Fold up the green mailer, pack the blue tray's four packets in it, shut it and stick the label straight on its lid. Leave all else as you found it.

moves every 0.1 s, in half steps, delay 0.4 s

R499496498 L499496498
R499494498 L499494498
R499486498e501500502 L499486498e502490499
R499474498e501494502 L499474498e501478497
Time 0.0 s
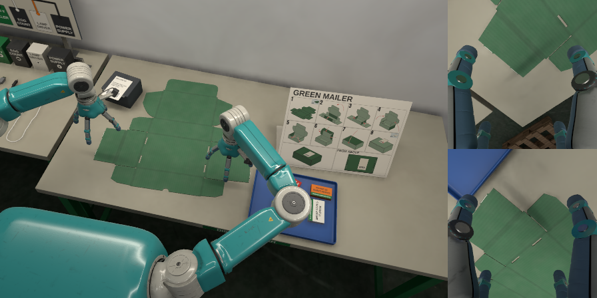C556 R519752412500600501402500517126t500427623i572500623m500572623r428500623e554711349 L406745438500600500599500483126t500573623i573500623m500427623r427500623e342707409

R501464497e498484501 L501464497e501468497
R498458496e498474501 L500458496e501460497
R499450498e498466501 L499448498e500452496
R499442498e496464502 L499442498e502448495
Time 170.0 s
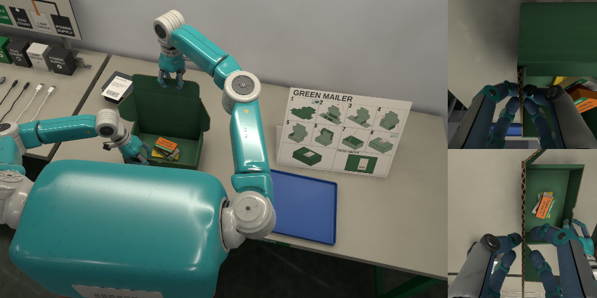C556 R471713460499600498420498439018t500490623i522500623m500522623r479500623e520671409 L445771420545589494447532578008t500510623i512500623m500488623r489500623e352724403

Rr500500502 Lt500488492i482500488m500518488r516500489
Rr503500501 Lt500486491i480500486m500520486r519500487
Rt500502499i498500499m500498499r504500499 Li479500485m500520486
Rt500513493i481500491m500481491r518500489 Lt500485490i478500484m500521485r520500486
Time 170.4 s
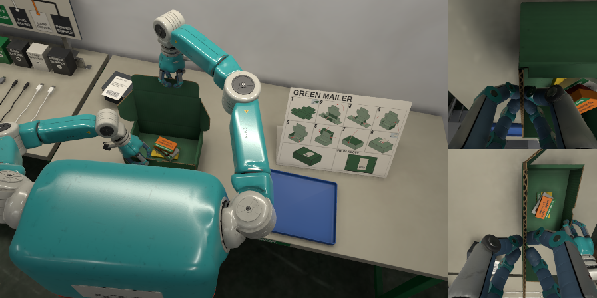C556 R471713460499600498420498439012t500491623i516500622m500516622r487500622e520671409 L445772420545589494447532578003t500508622i508500622m500492622r492500621e352724403

Rt500502500i498500500m500498500r502500500 Li477501483m500522484r521501485
Ri499500502m500499502r499500502
Rt500505497i495500497m500494497r508500495 Lt500484489i476501482m500523483r522501484
Rt500516488i478500485m500477485r524500482 Lm500524482r523501483
Rt500526479i466500471m500466470r535500466 Li475501481r523501483
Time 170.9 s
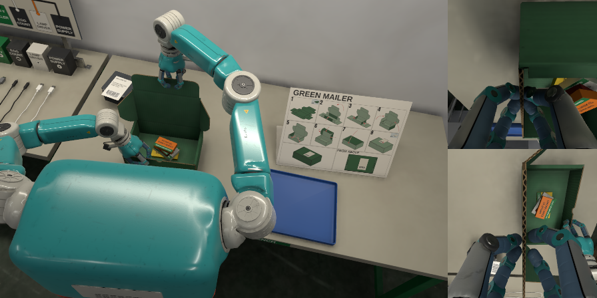C556 R471713460499600498420498439010t500492622i516500621m500515621r492500621e520671409 L445772420545589494447532578002t500508621i508500622m500492621r492500621e352724403

Rt500524481i470500475m500469474r533500469 Lt500483488i474501480m500525481r524501482
R500496500502500499500i471500477m500470475 Li474501479m500525480r524501481
R501498513515500498500 Lt500482487i473501479m500526480r525501481
R503502528528500497500 Lt500481486i471501476m500528477r527501478
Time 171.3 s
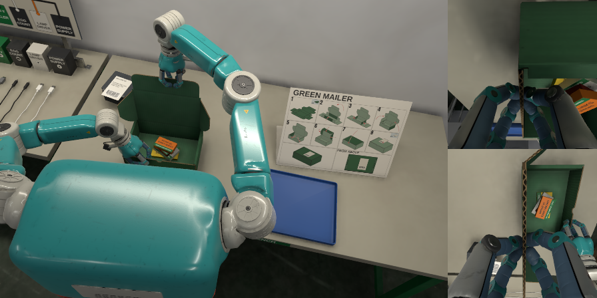C556 R471713460500600498420498439003t500494621i510500619m500510620r494500621e520671409 L445772420545589494447532578002t500507621i508500621m500492621r492500621e352724403

R505508535534500497500 Li471501476r527501478
R507516535535500495500 Li471501476r527501478
R507526535535500495500 Li471501476r527501478
R509534536535500495500 Li471501476r527501478
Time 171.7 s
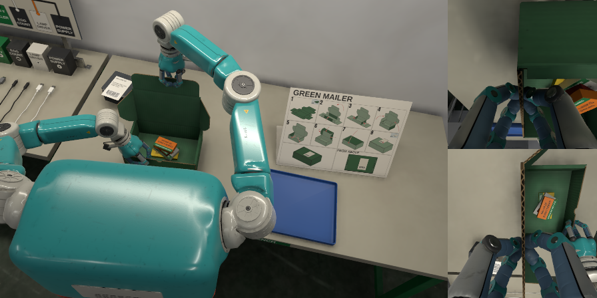C556 R471713462501600505420503440002t500494621i510500620m500510620r494500621e521671409 L444772420545589494447532578001t500507621i508500621m500492621r492500621e352724403

R508544533535500495500t500524480i472500477r533500467 Li471501476m499528477r527501478
R508550531535500495500 Li471501476m499528477r527501478
R509556527535500495500 Li471501476m499528477r527501478
R508558525535500495500 Li471502476m499528477r527502478
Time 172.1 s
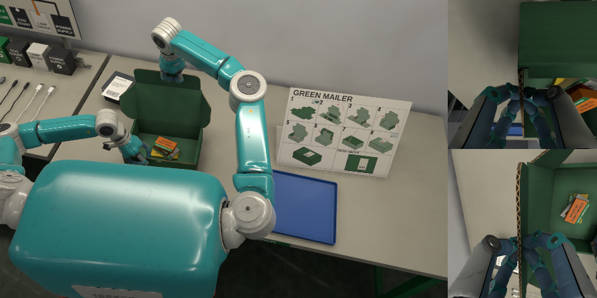C556 R471715471504595530421521443002t500494621i510500619m500510620r494500621e525671409 L445771420545589494447532578001t500507621i508500621m500492621r492500621e352724403

R505562520534500497500t500523481i471500475m500470474r533500469 Li471502476r527502478
R504560516530500495500 Li471502476m499528477r527502478
R504542507518500496500 Li471502476m499528477r527502478
R501514496 Li471502476m499528477r527502478
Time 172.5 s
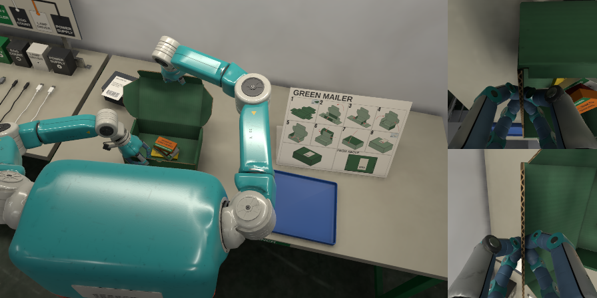C556 R473722478507586550422536449002t500494621i510500620m500510620r494500621e528674410 L444771420545589494447532578001t500507621i508500621m500492621r492500621e352724403

R498478468 Li471502476m499528477r527502478
R494450443 Li471502476m499528477r527502478
R491440425 Li471502476m499528477r527502478
R491448417 Li471502476m499528477r527502478
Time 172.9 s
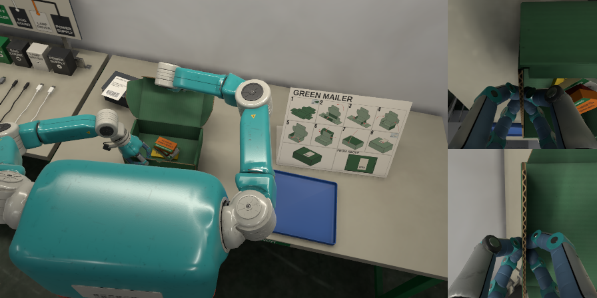C556 R473732482509573567423548458001t500495621i510500620m500510620r494500621e530679410 L445772420545589494447532578001t500507621i508500621m500492621r492500621e352724403

R490458411e511458490 Li471502476m499528476r527502478
R490468413 Li471502475m499528476r527502478
R494482443 Li471502475m499528476r527502478
R499492479 Li471502475m499528476r527502478
